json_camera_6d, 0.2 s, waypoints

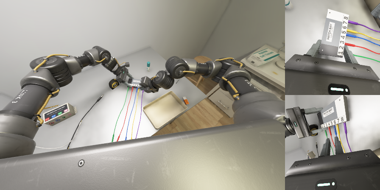R -11 -48 631, -55 11 83, 78 42 46, 15. L -86 -97 732, 59 49 64, -14 84 -52, 70. Base. Head -8 58. Camera 606, 0 -52 -85
{"right": {"position": [-0.011, -0.048, 0.631], "rotation": [0.295, -0.900, 0.321, 0.780, 0.421, 0.462], "gripper": 0.015}, "left": {"position": [-0.086, -0.097, 0.732], "rotation": [0.793, -0.215, -0.569, -0.143, 0.843, -0.518], "gripper": 0.070}, "base": [0.000, 0.000, 0.000], "head": [-0.138, 1.020]}

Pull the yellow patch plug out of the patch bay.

{"right": {"position": [-0.011, -0.047, 0.631], "rotation": [0.303, -0.900, 0.313, 0.781, 0.423, 0.460], "gripper": 0.015}, "left": {"position": [-0.087, -0.110, 0.697], "rotation": [0.784, -0.218, -0.581, -0.146, 0.845, -0.514], "gripper": 0.060}, "base": [0.000, 0.000, 0.000], "head": [-0.137, 1.020]}
